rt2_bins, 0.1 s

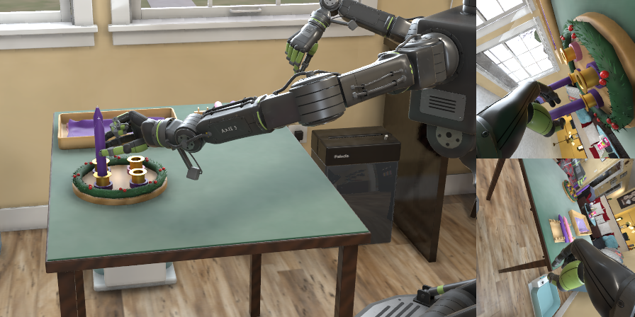R 622 -177 100, 24 1 -97, -1 100 0, 5, tips 15 32 124, 16 61 125, 6 44 74, -10 40 66, -22 39 60. L 561 661 110, 63 73 -28, -77 64 -6, 31, tips 15 -24 124, 24 -70 126, 6 -70 125, -10 -40 65, -22 -40 57. Base. Camera -649 1692 720, 58 -72 -38, -78 -63 1

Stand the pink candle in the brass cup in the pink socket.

0 128 128 128 128 128 128 241 128 128 128 128 128 128 128 128 128 128 128 128 128 128 128 125 124 131 128 128 128 173 128 128 128 128 128 128 128 128 128 128 128 128 128 128 128 128 128 128
